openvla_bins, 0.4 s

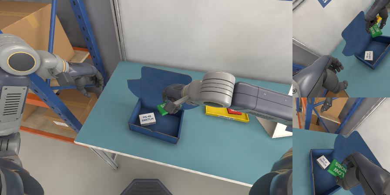R 93 38 514, 0 62 78, -45 -70 55, 21, tips 15 27 123, 14 82 126, 6 45 63, -10 43 56, -22 42 51. L -197 -28 487, 0 62 79, -57 64 -51, 36, tips 15 -21 124, 21 -73 125, 4 -72 125, -13 -73 121, -27 -74 109. Base. Head 0 52. Camera 1535, 0 -62 -79

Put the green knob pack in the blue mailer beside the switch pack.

132 156 182 128 128 128 16 128 128 128 128 128 128 128 128 128 128 128 128 128 128 128 128 128 128 128 128 128 98 128 128 128 128 128 128 128 128 128 128 128 128 128 128 128 128 128 128 128 128
